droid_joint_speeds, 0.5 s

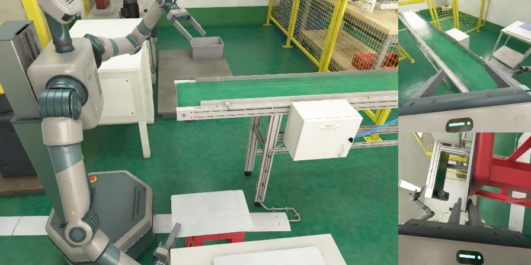R joints -2 27 2 48 -54 89 -37, 423 -322 456, 43 90 0, 0 0 -100, 18. L joints 39 63 6 112 -83 85 0, 579 408 1052, 61 -56 -55, -60 -79 14, 128. Torso joints 549. Camera 436 -1068 1569, 8 78 -61, 99 -10 0

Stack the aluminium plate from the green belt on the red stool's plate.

[-0.15, -0.06, 0.01, 0.22, -0.01, -0.11, 0.02, 0.86, 0.00, 0.00, 0.00, 0.00, 0.00, 0.00, 0.00, 0.00, 0.000]
